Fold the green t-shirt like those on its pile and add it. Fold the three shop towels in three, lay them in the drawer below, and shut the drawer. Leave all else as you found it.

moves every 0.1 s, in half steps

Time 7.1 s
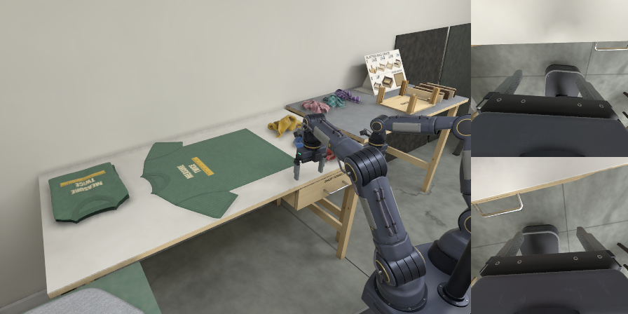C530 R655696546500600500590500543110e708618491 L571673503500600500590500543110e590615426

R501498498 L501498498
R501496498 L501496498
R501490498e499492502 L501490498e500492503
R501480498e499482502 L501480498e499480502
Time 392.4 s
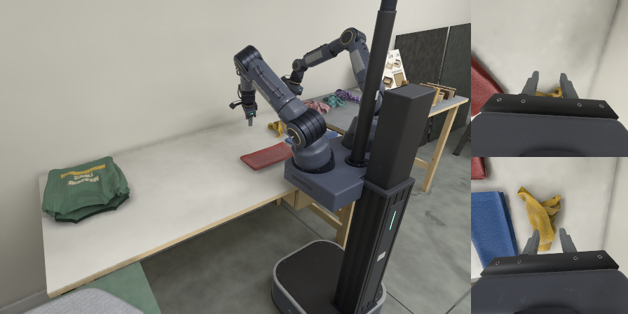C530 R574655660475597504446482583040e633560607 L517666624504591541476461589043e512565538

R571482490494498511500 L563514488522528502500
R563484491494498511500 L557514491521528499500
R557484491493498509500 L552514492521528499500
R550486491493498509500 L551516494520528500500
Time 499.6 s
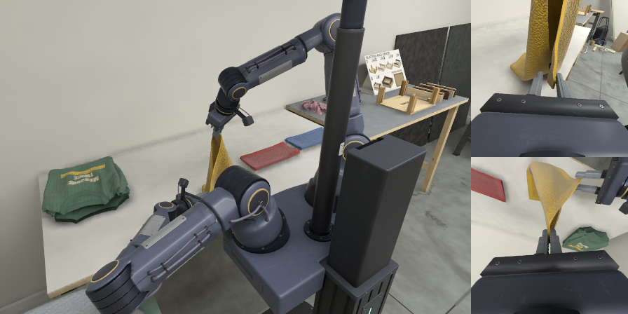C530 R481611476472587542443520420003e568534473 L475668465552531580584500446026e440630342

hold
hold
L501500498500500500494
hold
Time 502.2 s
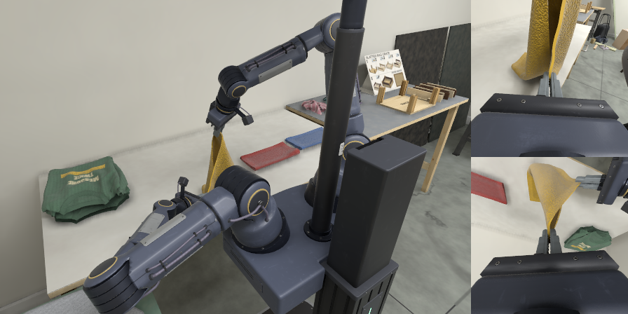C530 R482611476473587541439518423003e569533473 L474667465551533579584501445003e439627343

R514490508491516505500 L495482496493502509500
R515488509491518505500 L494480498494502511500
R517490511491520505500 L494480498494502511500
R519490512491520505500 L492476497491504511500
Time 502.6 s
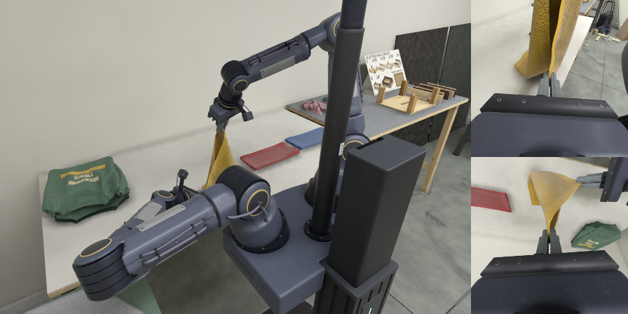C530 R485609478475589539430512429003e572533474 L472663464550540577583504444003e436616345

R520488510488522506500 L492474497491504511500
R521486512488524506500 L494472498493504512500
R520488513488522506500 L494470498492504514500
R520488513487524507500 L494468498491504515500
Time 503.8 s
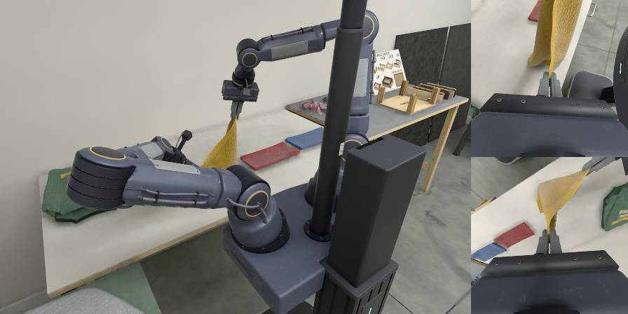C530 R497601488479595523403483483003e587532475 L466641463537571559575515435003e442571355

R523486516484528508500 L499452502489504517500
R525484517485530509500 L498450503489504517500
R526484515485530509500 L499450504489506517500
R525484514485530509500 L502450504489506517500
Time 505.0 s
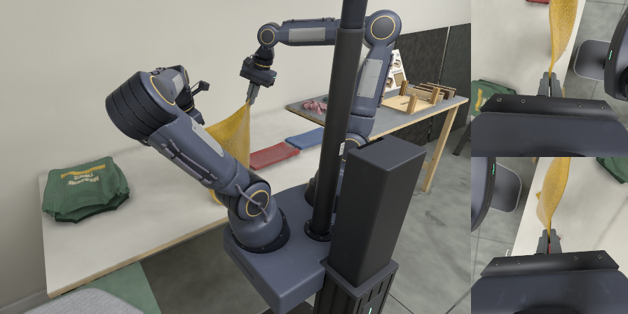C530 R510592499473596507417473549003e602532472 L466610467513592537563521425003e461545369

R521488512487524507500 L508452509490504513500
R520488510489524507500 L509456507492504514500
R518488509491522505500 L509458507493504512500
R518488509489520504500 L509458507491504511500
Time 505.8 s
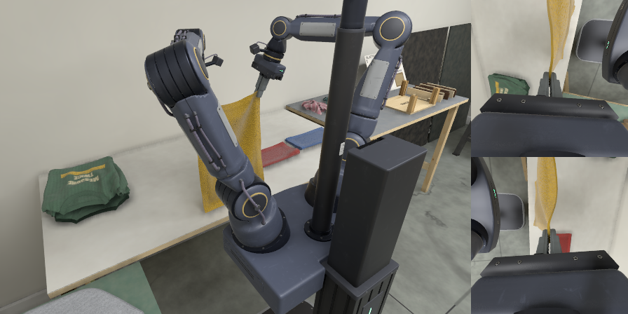C530 R518588504465594500441478577003e608533469 L469591472497597524555521419003e476534380

R511494506495514503500 L508474506495502506500
R506494502496508502500 L506484502
L503494500499500502500
L500498497
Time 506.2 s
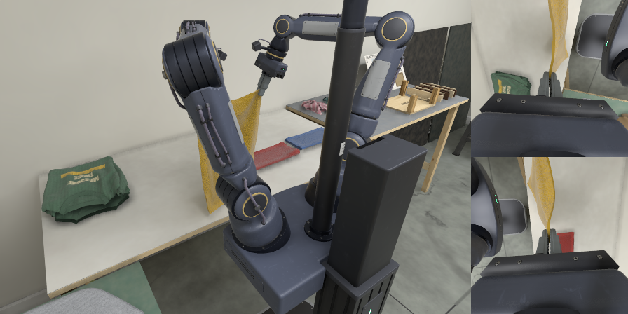C530 R519587505464593499446480582003e609533468 L470587473495598521554521418003e482532383

hold
hold
hold
L500500497
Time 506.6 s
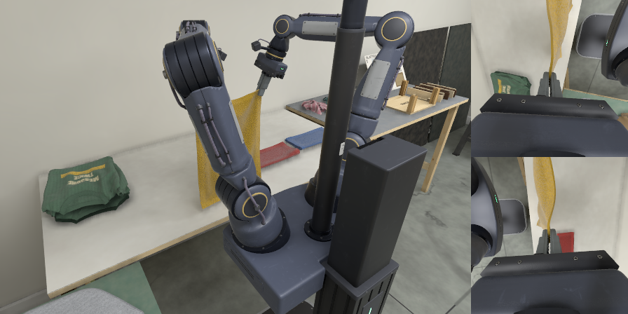C530 R519587505464593499446480582003e609533468 L470587473495598521554521418003e482532383

R500500497
hold
hold
hold
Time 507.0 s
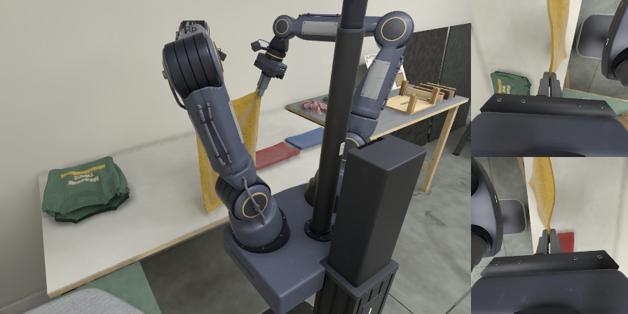C530 R519587505464593499446480582003e609533468 L470587473495598521554521418003e482532383

hold
hold
hold
hold
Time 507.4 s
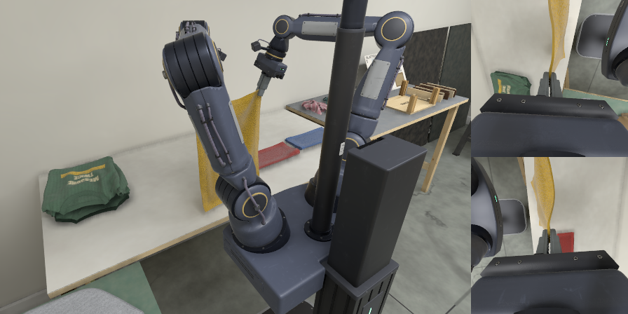C530 R519587505464593499446480582003e609533468 L470587473495598521554521418003e482532383

hold
hold
hold
hold
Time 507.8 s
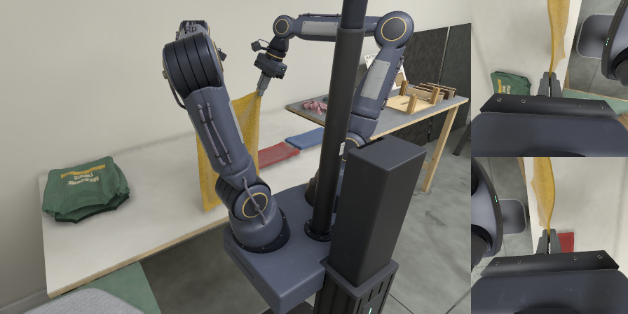C530 R519587505464593499446480582003e609533468 L470587473495598521554521418003e482532383

hold
hold
hold
hold
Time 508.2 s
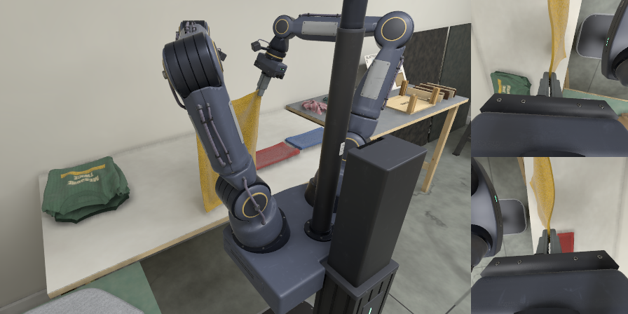C530 R519587505464593499446480582003e609533468 L470587473495598521554521418003e482532383

hold
hold
hold
hold
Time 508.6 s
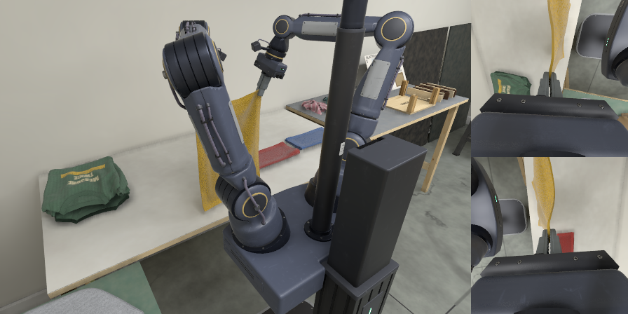C530 R519587505464593499446480582003e609533468 L470587473495598521554521418003e482532383

hold
hold
hold
hold
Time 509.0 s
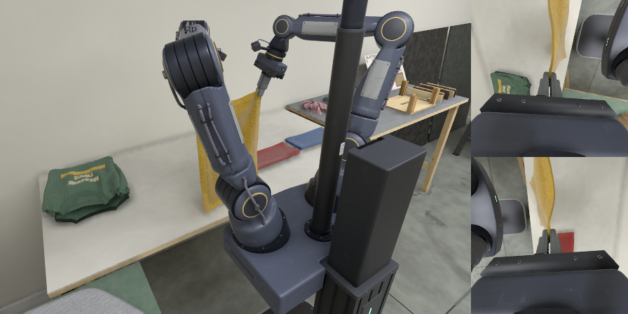C530 R519587505464593499446480582003e609533468 L470587473495598521554521418003e482532383

hold
hold
hold
hold
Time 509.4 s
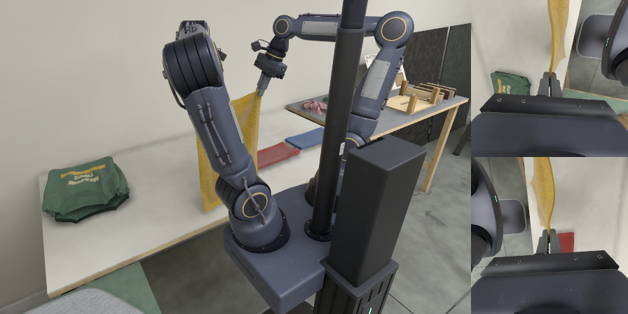C530 R519587505464593499446480582003e609533468 L470587473495598521554521418003e482532383

hold
hold
hold
R493500492 L492502491505502497500
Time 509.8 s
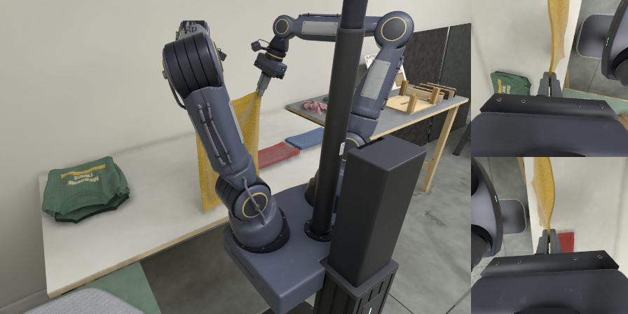C530 R519587505464593499446480582003e609533468 L469587473495598522554521418003e482532383

R484504488 L483504486509504492500
R480506484 L478506486510504490500e441530469
R481506485 L478506486510504490500e445532467
R484506488 L483506486513504490500e444536464
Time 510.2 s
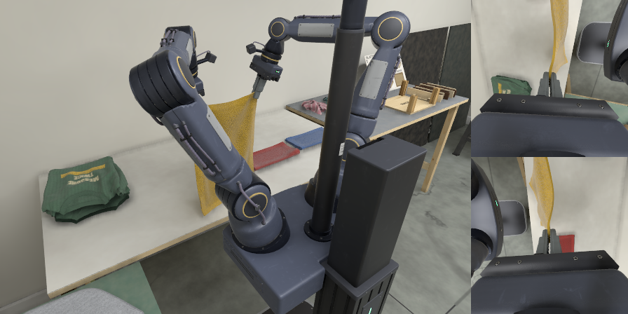C530 R514589502464593499446480582003e607533469 L465589470503596529553524419003e469538376

R484508488 L484508488514506488500
R487510490 L487508490514506485500
R489510494 L492508494514506485500
R493510499 L497508500512504491500
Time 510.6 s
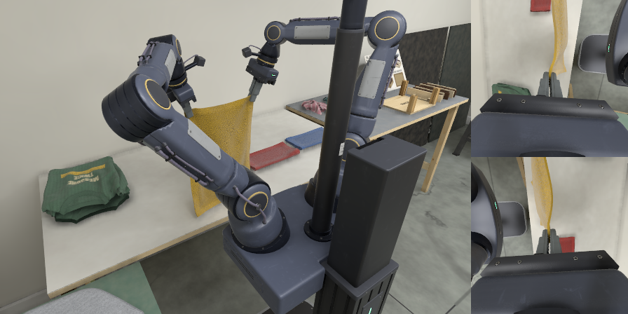C530 R511591501464593499446480582003e605533471 L462591469514591539553527419003e458547369

R496510505 L498510506
R497510513498500499500 L495510513
R492512519 L491512518500500500500
R486516525496500499500 L487514523498500499500
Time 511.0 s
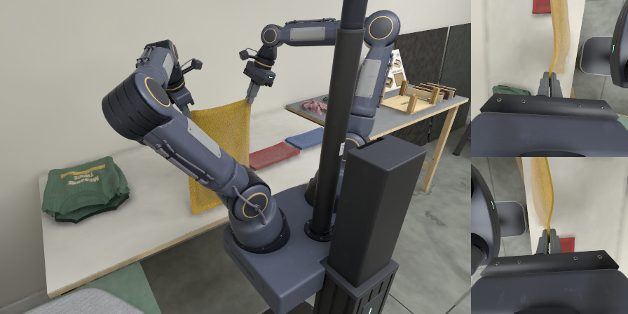C530 R509594504465593498446481582003e602533473 L460594472515591540553527419003e458546370

R485518526494500498500 L485518526495500496500
R481520531492500497500 L481520531494500495500
R479522534494500495500 L479520534494500495500
R478526538494500495500 L476524537492500497500
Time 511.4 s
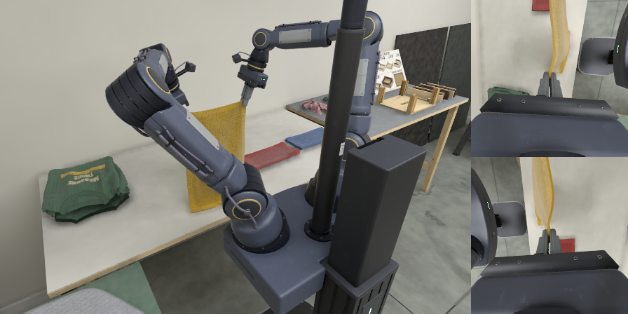C530 R504599512468594493445487583003e593533478 L455599479518592535554521418003e456545379

R478528538495500496500e453508527 L475528539491500498500
R475532542 L475534542492500501500
R472534542 L474536543494500505500
R474538546502502501500 L473538545494498508500
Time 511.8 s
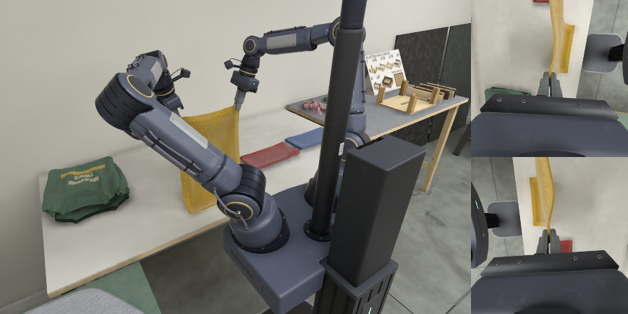C530 R498606521469595492445489583003e583536485 L449607489517594530554516417003e445551391

R473542547 L472542546494498508500
R470546548502500501500 L472546549494498508500
R470548548 L472546549495500506500
R473548547503500502500 L473546547495500506500
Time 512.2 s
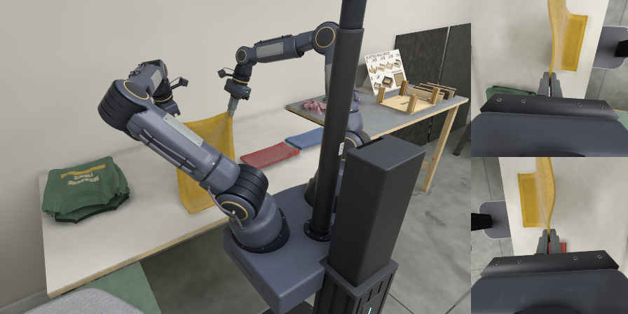C530 R491617532468595492445488583003e574541493 L442617500512596525554515417003e439558405

R473548547 L472548546494498508500
R472550546 L472550546495498509500
R470550548502500501500 L472550546495498509500
R472550546503500502500 L472550546497498508500
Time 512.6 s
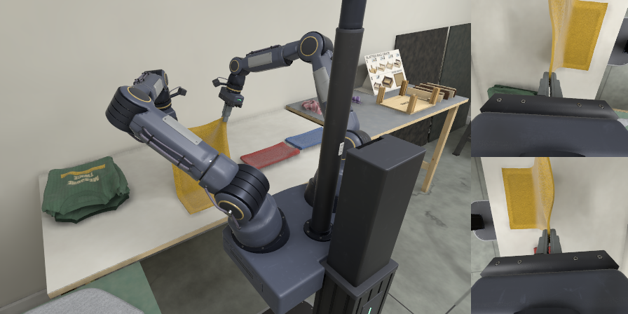C530 R484628542467594494445487583003e565549501 L435628510506598521554515417003e436565418

R474548543 L473546545498500506500e491544557
R474546543506500505500 L474546543501500508500e492544547
R474544543508500506500 L475546542505498509500
R475544542508502506500 L475544542507500508500
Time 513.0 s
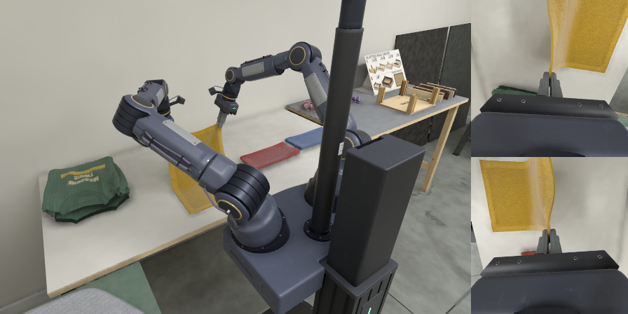C530 R478639552465593497446482582003e558557507 L428639520500597522554519418003e434574428

R476544540509502505500 L476542540507500508500
R478544538511500506500 L478542538507500508500
R478542538509500507500 L478542538509500507500
R479540534508500506500 L479540534508500506500
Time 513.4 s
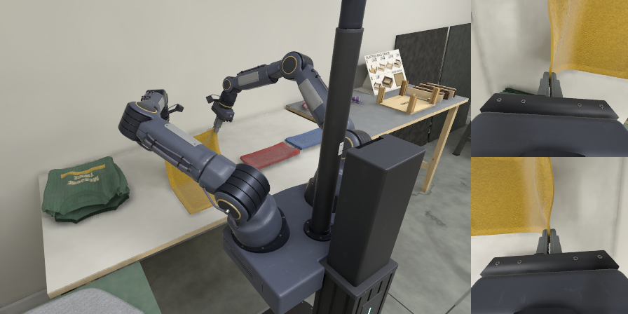C530 R472649561461592503447474581003e553565512 L423649529495596527553526419003e434581434

R480538532508500503500 L480538532507498508500
R481538531506500505500 L481538531507498508500
R482536529506500505500 L482536529507500508500
R483532528506500505500 L483534528505500506500
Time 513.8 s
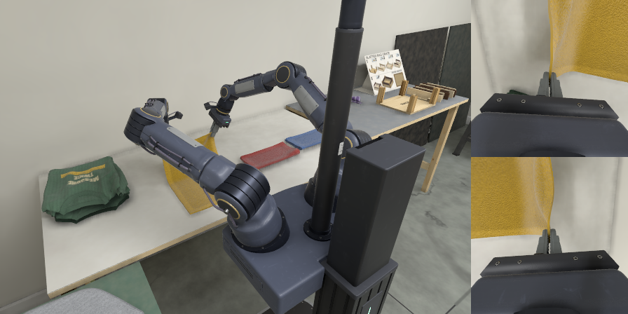C530 R467657568458590507447469579003e549574515 L418657536490595531552531421003e435587440

R485532526506500505500 L485532526505500506500
R486530525508502503500 L486530525506500505500
R487528523508502503500 L486526522506500505500
R488524519505500504500 L488524519503500505500
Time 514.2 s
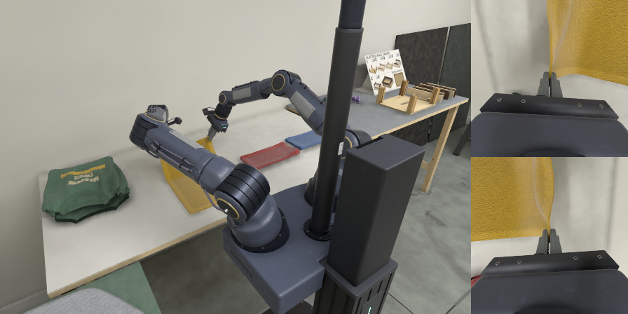C530 R464664573456589512449464578003e546582518 L415664541487593534551536422003e436593444

R491522518505500504500 L489522517503500505500
R494512511 L494512511
hold
hold
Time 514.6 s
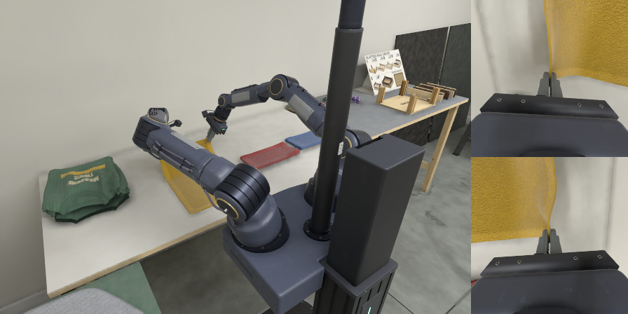C530 R462666575455588513449463578003e544586519 L413667543485593535551537422003e437596447

L502498497
hold
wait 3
R506496492502500501500 L505496494502500501500
R510492487503500502500 L510492487503500502500
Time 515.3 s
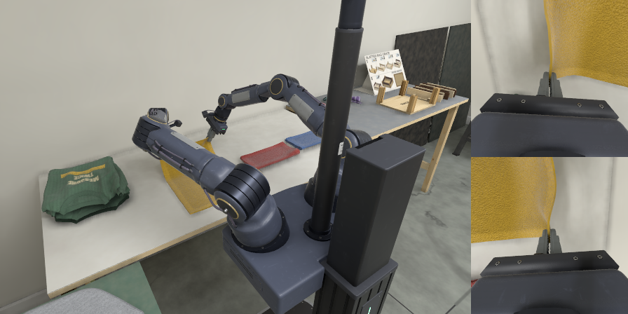C530 R463666575455588513449462578003e545585518 L414667543485592535551538422003e436595446

R512490481 L512490481505500504500e486490479
R513492480503500502500 L512492479506500502500e486488479
R512492479505500504500 L512494479504500501500e489488479
R514492475506500502500 L514494478505500504500e492482478
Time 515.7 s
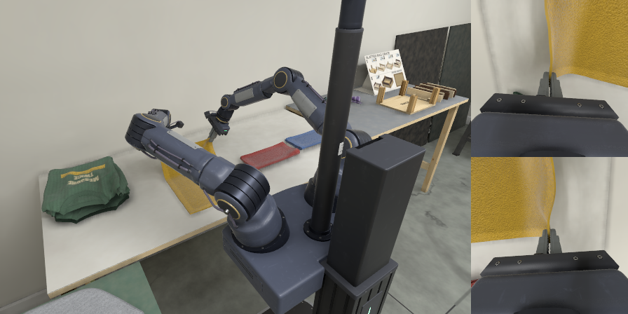C530 R465665571453587516450459577003e548579517 L416665539484591538550541424003e434591441

R517492472506500502500 L517496472505500504500
R518494471505498504500 L518496471505500504500
R519496469505498504500 L519496469506500502500
R520498468506500505500 L520496468508500503500
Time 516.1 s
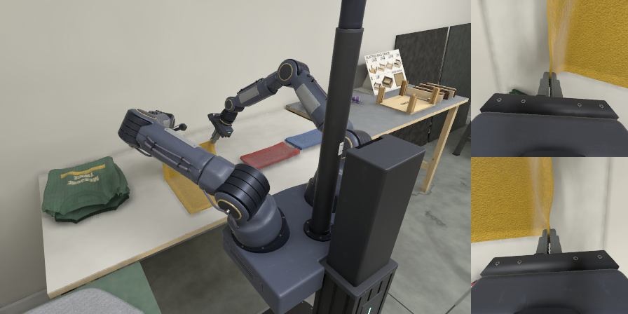C530 R469664565451585519451455574003e552572515 L420665533482589541549545425003e432585435

R521500463508500506500 L520500465508500506500
R524506463509500505500 L521504463509500507500
R525512461511500506500 L522512462511500509500
R525518458512500507500 L522518462512500507500e504478482
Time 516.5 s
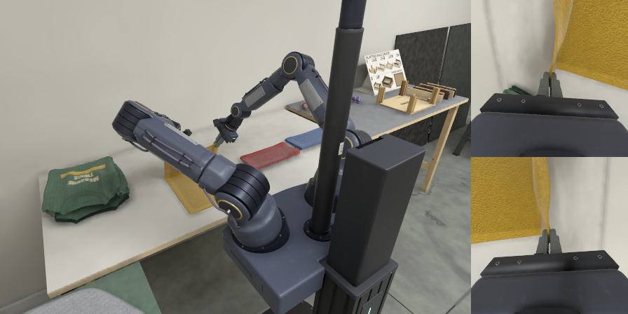C530 R473665558448582524453449572003e555565512 L423666526478586546547551428003e433577429

R524522460511500509500 L522522462512500507500e501486486
R521524466509500507500 L520524465509500507500
R519526469511500506500 L519524472509500507500
R517528472511500506500 L517526475511500506500
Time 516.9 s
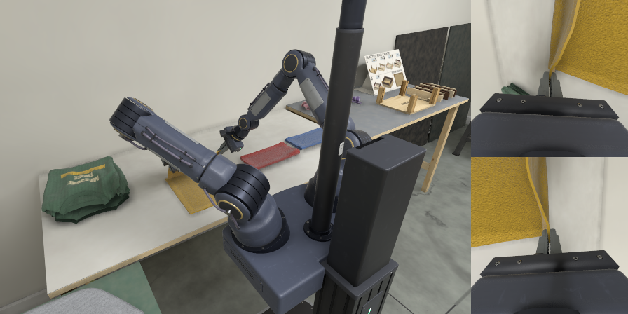C530 R478671550443576531456440567003e554563510 L428672518473580554544560433003e433575426

R515530474509500505500 L516528477511500506500
R515530481508500506500e491520511 L513528480511500506500
R511528486508500506500e493524515 L511528486509500505500
R510530487506500505500 L509526489508500506500
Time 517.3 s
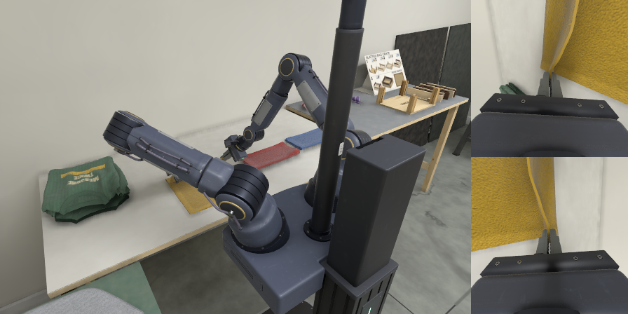C530 R481678546439571536459434563003e551567512 L431679513470575559541566437003e428584423

R507526488505500504500 L506524492506500505500
R507524491503500502500 L505524491505500504500
R505522494504500501500 L503520492505500504500
R505522494504500501500 L504518495
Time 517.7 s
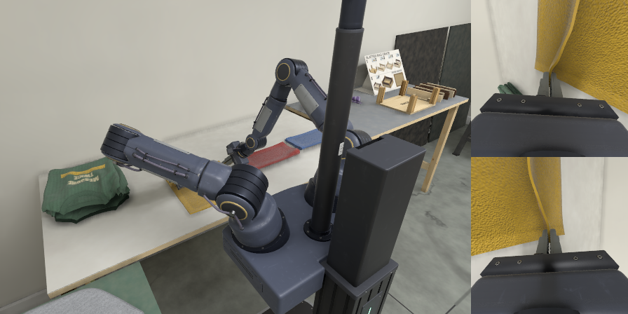C530 R482683544438569538460431560003e549571513 L432684512468572562539569440003e425591421

R504518495503500502500 L505516497503500502500
R504516498503500502500 L502514497
R501508498
R501502498 L501500498502500501500
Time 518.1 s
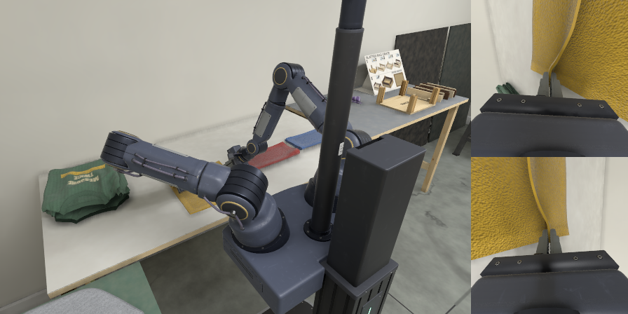C530 R482687543437567539461429559003e547574514 L432687512467571563539570441003e424595421

hold
hold
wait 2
L502498501
R502498501
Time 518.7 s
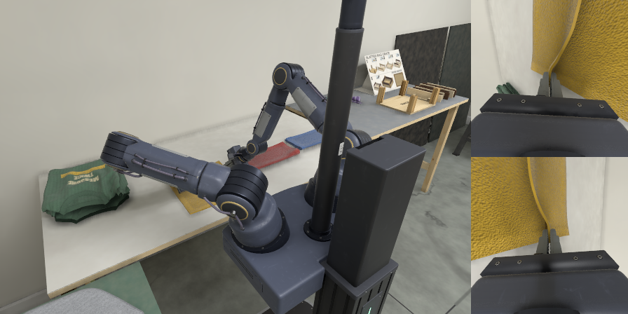C530 R482687543437567539461429559003e547574514 L432687512467571563539571441003e424596421

hold
hold
hold
R507500491 L506500492
R512502484 L510502487
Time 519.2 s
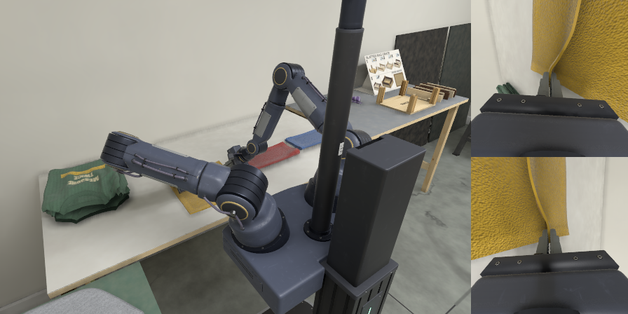C530 R482687543437567539461429559003e547574514 L433687512467571563539571441003e423596421

R512502484 L510502487
R509500489500500500507 L507502491500500500510
L504500495500500500507
hold
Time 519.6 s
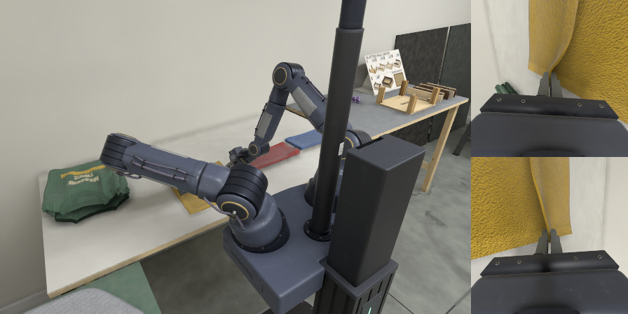C530 R484688541437567539461429559010e547574514 L434688509467571563539571441006e423596420

R501500498 L501498498
R501500498500500500507 L501498498500500500505
hold
L501498498
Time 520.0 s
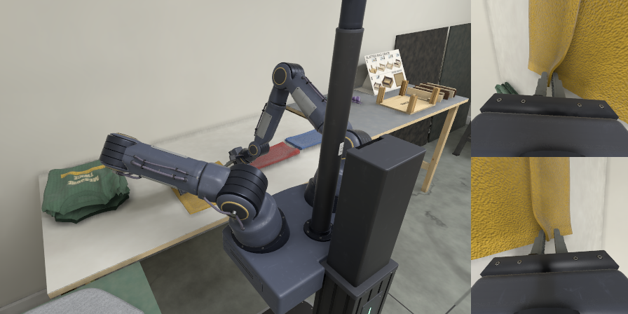C530 R484688541438568539461429559017e547574514 L434688509467571563539571441009e423596420

hold
hold
hold
R502498497500500500506 L504498498500500500506
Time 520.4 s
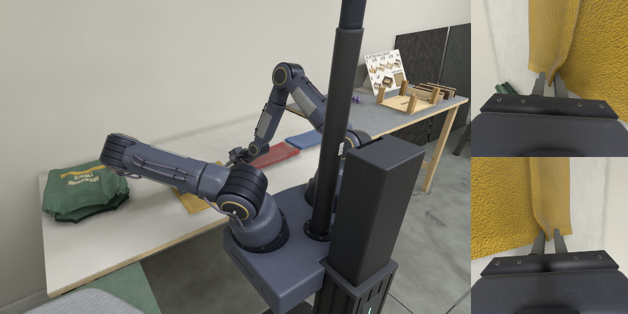C530 R484688541438568539461429559017e547574514 L434688509467571563539571441018e423596420

hold
R504498495502500501509 L504498495500500500503
R505498494 L505498494
R506498492 L506498492
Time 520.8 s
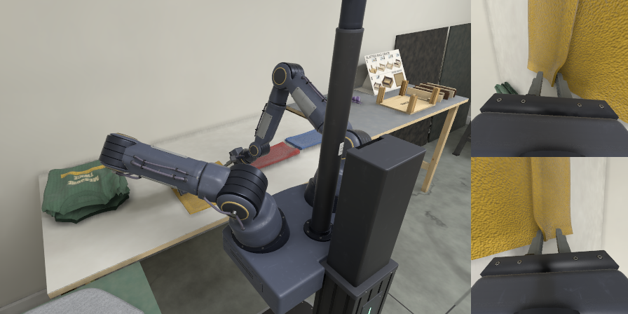C530 R485688540437567540461429559026e546574514 L435688509467571563539570441027e423596420

R509498489 L510498487
R512498481 L512498481
R516498477 L514498478502500501500
R518498474 L518498474
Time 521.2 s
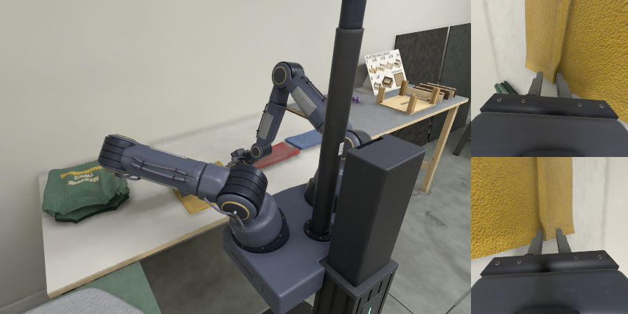C530 R487687536437567540461429559026e546573513 L437688505467571563539571441027e422597418

R519498472 L519498472
R519498472 L519496472
R519498472 L519496472
R517496472498500499503e504496501 L518498474498500499503
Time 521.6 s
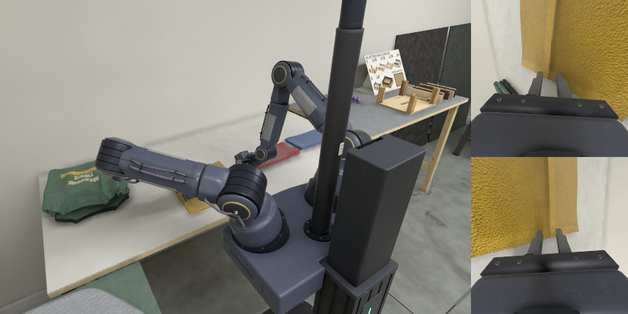C530 R491687530437567540461429559026e546572512 L441687499467570563539571441027e422597415

R517496475495500496500e505490497 L517498475495500496500
R517496478492502491500e501482488 L514496475491500495500
R516492477490502487500e500470477 L514490475486500492500
R514484475487502485500 L516484477483500489500
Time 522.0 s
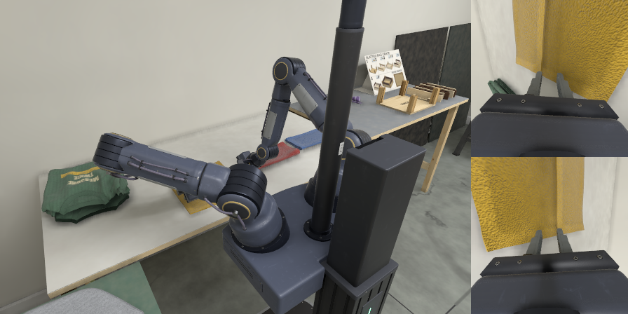C530 R494686525442573536457435563029e546568509 L444686494470576558542565437030e423592414

R514480478485504483500 L514480475480500490500
R515476481484504482503 L514476475480500490500
R516476480486502482500 L513476477481500488500
R514474478486502482500 L513474477481500488504
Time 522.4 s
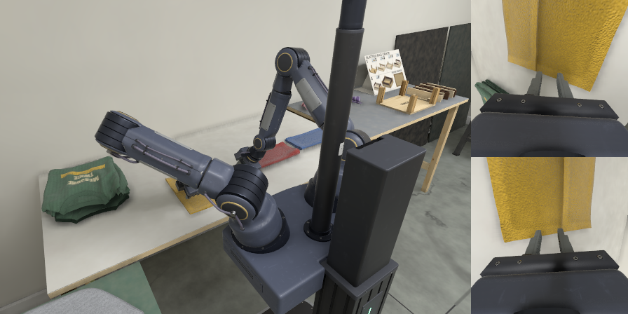C530 R497682521453583529451448570032e547558500 L447682489477585547547552428030e428577415

R513476477485504483500 L513476477480500490500
R512480479485504483500 L514482478480500490500
R512486481485502483500 L514488478481500488500
R513494480486502482503 L513494477481500488503
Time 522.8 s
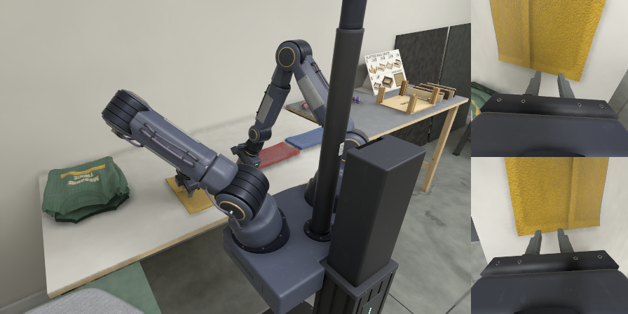C530 R499678517464591522447461576032e546551491 L449678485483592536550539423034e435566416

R512498481486504482500 L513496480481500488500
R513498480485504483504 L514498478481500488500
R514498483485502483500 L514500478480500490500
R514500483485502483500 L515500481480498490500
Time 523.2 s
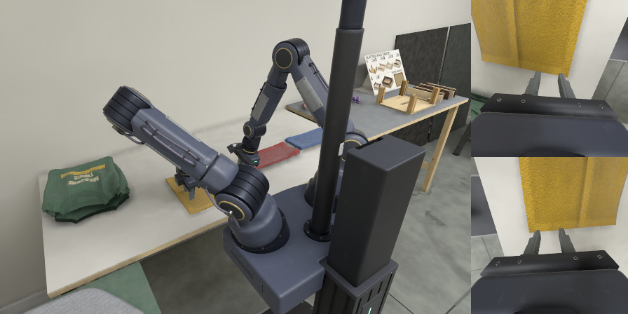C530 R502677513478597511445479581036e542550485 L451678480493597521553522418035e436565416

R514500483485502483500 L515500481481498488500
R514500483486502482500 L513498480481500488503
R511498483488502483500 L515498481481500488500
R511498483487504485500 L514498483483500489500
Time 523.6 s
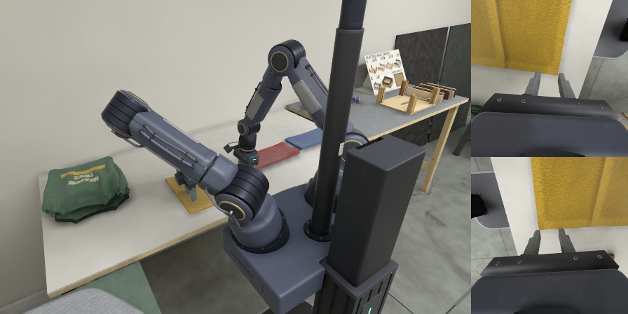C530 R504678509491600501444494583036e539551482 L454678476502600507555505417037e434568416

R509500492492502491500 L509498489489500494500
R505500497
hold
R501498498500500500500
